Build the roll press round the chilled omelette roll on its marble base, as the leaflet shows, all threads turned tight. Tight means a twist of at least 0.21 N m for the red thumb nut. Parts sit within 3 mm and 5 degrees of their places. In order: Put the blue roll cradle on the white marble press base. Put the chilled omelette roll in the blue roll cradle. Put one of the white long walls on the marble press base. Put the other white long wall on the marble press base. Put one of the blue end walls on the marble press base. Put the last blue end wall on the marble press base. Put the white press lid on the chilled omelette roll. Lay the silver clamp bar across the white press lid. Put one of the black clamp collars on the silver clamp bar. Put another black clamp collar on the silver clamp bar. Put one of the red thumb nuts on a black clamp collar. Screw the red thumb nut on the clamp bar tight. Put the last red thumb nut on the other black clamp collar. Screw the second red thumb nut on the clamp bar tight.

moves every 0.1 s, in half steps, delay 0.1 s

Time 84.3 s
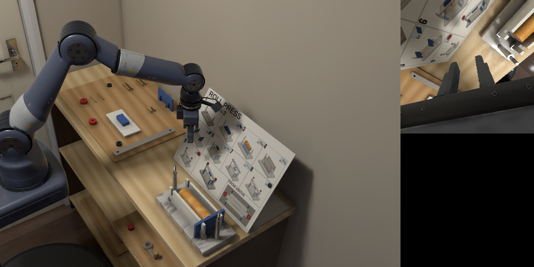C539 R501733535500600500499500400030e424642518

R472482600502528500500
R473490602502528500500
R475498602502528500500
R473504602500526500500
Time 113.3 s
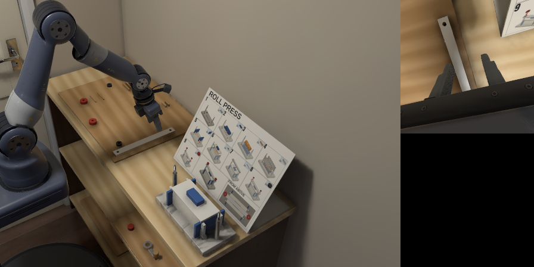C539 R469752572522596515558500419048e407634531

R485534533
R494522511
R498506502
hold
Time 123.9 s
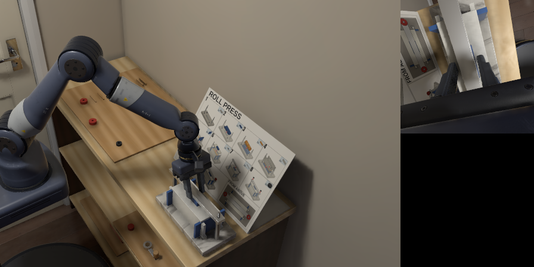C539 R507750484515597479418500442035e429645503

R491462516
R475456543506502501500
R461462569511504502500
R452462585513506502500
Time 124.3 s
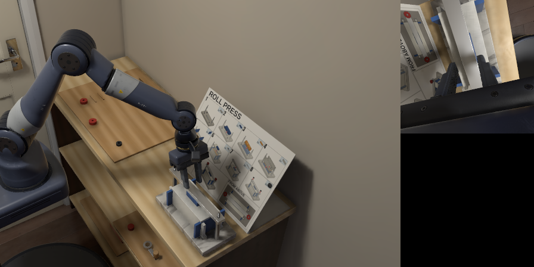C539 R504743490514597483417502444035e425642505

R448462590513508504500
R449462592515508504500
R451464592515508504508
R451470592515506504500
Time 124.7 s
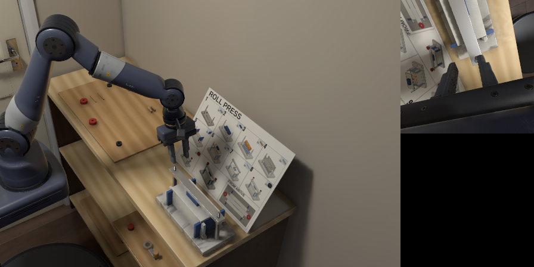C539 R493734510512599492414506449037e414635511

R449478594515506504500
R447484596515508506500
R446492598513508506500
R447502596513506506500
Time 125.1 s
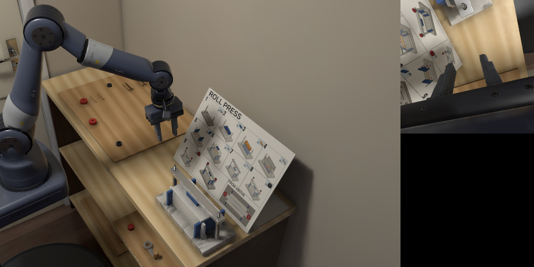C539 R482730531508600501411508454043e405631515

R446510598515506506500
R449516594515506506500
R447522596513506506500
R447524594513508506500
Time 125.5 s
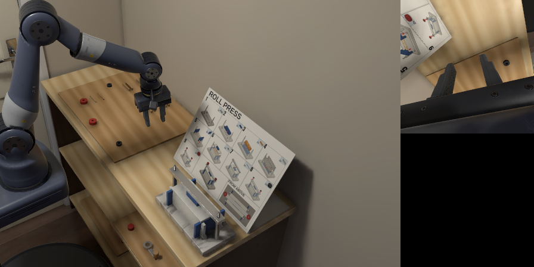C539 R471733552505599510409509459043e401629520

R449522594513508506500
R451522592513506506500
R451524594515506506500
R451522594515506506500
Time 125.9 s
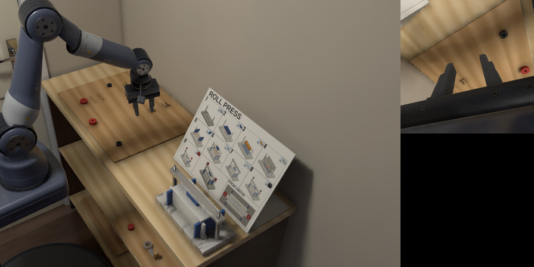C539 R460738573501598519407508465043e400630526

R449522594513506506500
R449522594513506506500
R449524596515506506500
R451522592513506506500
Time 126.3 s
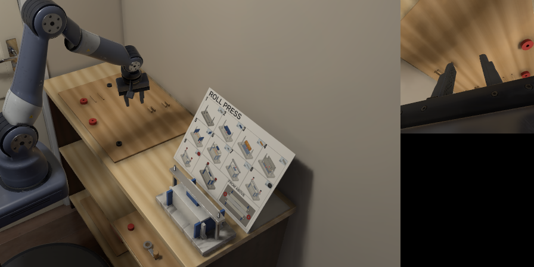C539 R448743594498596528405507470043e400632534

R449522594513506506500
R451522596515508506500
R449522596515508506500
R451522596513506506500
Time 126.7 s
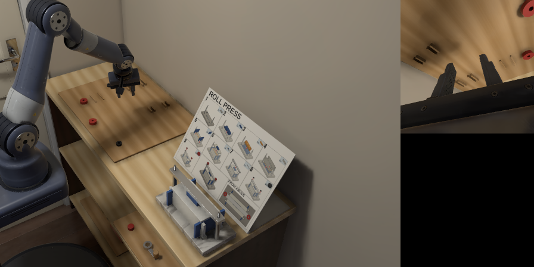C539 R437748614496593537403506476043e400635543

R451522594513506506500
R451520594515506506500
R449520596515506506500
R451522596515506506500
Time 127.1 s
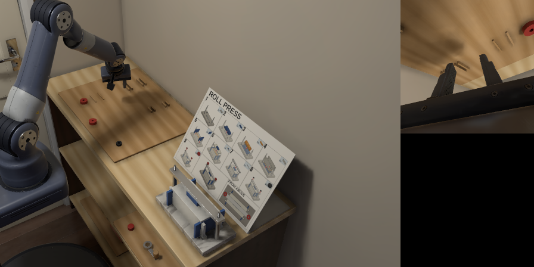C539 R426753635494589546402503481043e398641555

R453522593513508506500
R453520591513506504500
R456520585513506504500
R470526560511504502500
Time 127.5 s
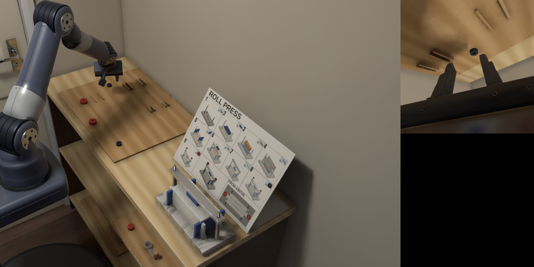C539 R415758655493584554401501486043e395648566

R484530535507502503500
R496520513504502501500
R500506502
hold
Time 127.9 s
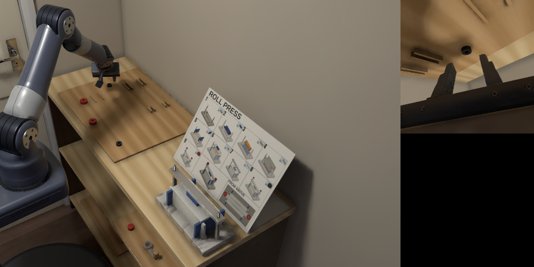C539 R412763662493582557401500488043e394655573

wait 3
R501496496
hold
hold
R502498498
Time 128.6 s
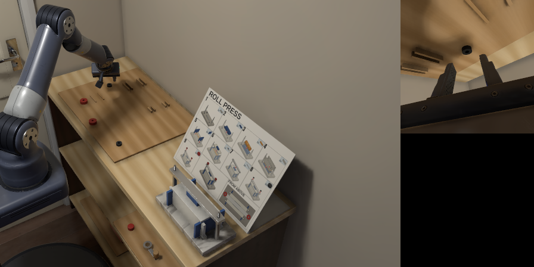C539 R412763662493582557401500488043e394654573

hold
R500500500
R497510509
R497522519
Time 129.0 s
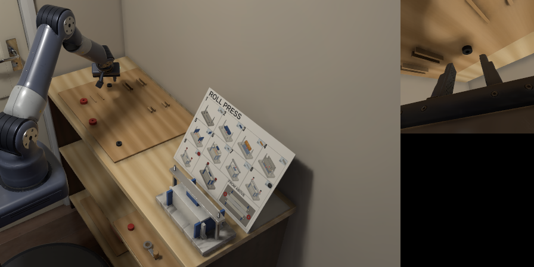C539 R412763663493582557401500488043e394655573

R498530523
R498532525
R497530521
R497526517
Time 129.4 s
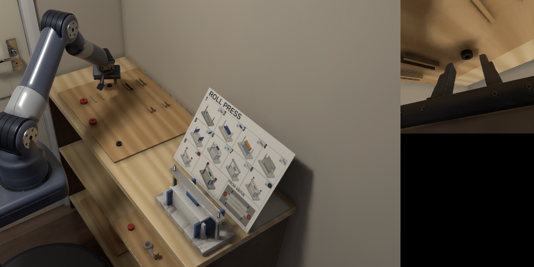C539 R412770668493582557401500488043e395661578

R498518513
R497512509
R498504502
hold
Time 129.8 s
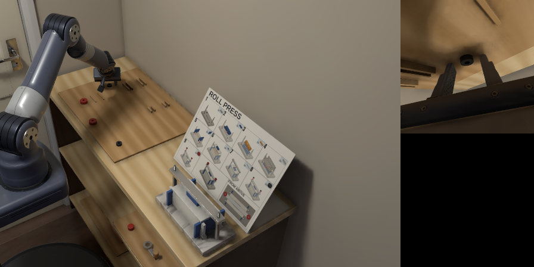C539 R411774671493582557401500488043e395665581

hold
R500496498500500500460
R500498498500500500460
R500498498500500500460
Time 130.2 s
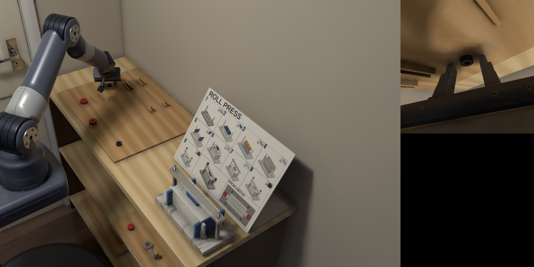C539 R411774671493582557401500488036e395666581

hold
hold
hold
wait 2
R506482485
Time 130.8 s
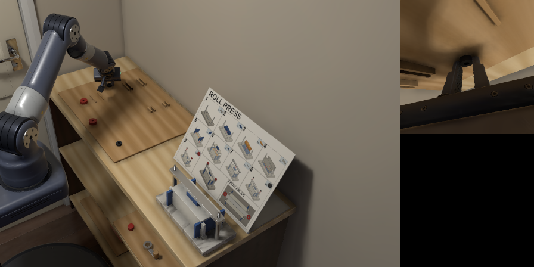C539 R411775671493582557401500488020e395666582

R513468471500504500500
R525464447500510500500
R536470425500514500500
R544470411500516500500
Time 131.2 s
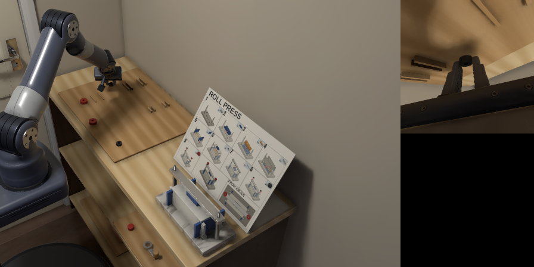C539 R415769663496582558400500493020e396660577

R545470407500516500500
R545472407500518500500
R545472407500518500500
R545472405500516500500
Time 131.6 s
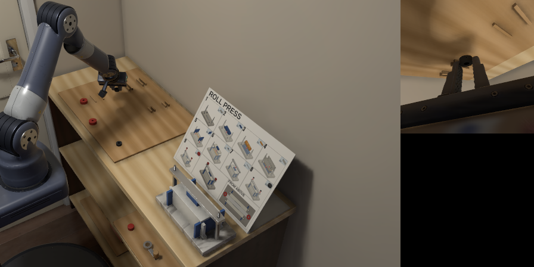C539 R425763644503581558400500506020e398649565

R545470405498516500500
R545470407498518500500
R545472407500518500500
R545472407500516500500
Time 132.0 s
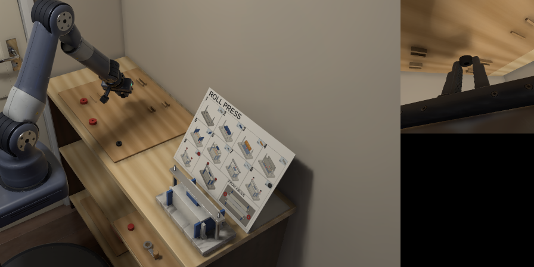C539 R435756624510581557402500518020e400640552

R545472407500518500500
R545472407498518500500
R545472407498518500500
R545470407500518500500
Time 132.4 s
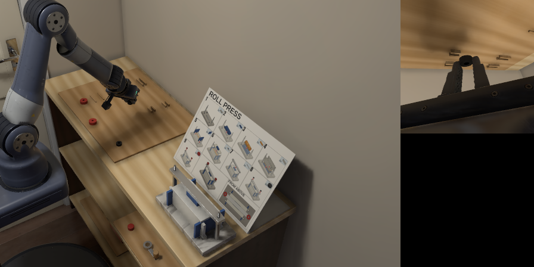C539 R445750604518582555405500531020e399634539

R545470407500518500500
R545472407498516500500
R545474409498516500500
R545472409500518500500
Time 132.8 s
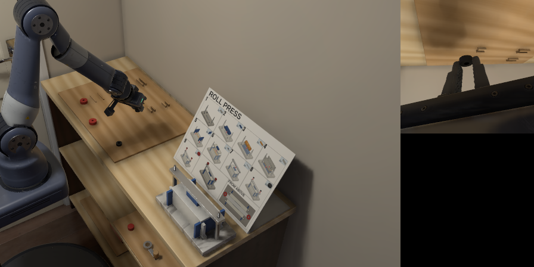C539 R455743584524582553410499543020e397629527

R547472407500518498500
R545474409498518498500
R545476409498518500500
R547476407500518500500
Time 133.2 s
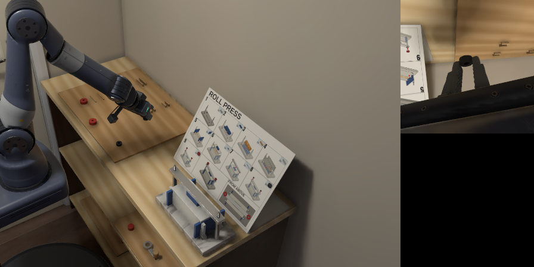C539 R465738564532581549416500555020e393627518

R547482407500516500500
R548486403498518500500
R547490405498518500500
R548492403500518500500
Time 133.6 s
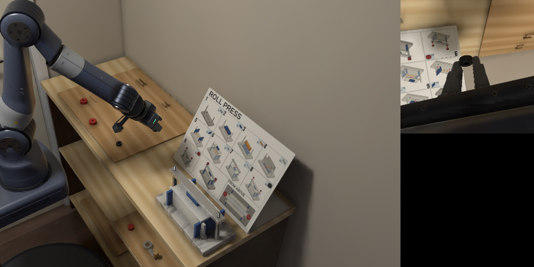C539 R475734543537582544424500565020e393626512

R549496404500518500500
R548500403498518500500
R545502407498516500500
R542504414500516500500
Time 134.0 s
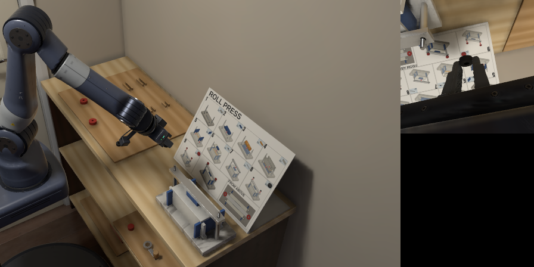C539 R486733522542582539433499574020e398628506

R536508427500514498500
R523520454
R507530483498504500500
R501520496
